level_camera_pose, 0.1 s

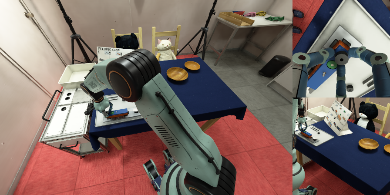R -268 608 361, 0 100 0, -36 0 93, 30, tips 0 -23 147, 20 11 147, -20 11 147. Camera 678, 0 78 63, 100 0 0
R433652340500600500464500593030t500500500i500500500m500500500

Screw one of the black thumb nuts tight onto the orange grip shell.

R433652341500600500423500563031t500501500
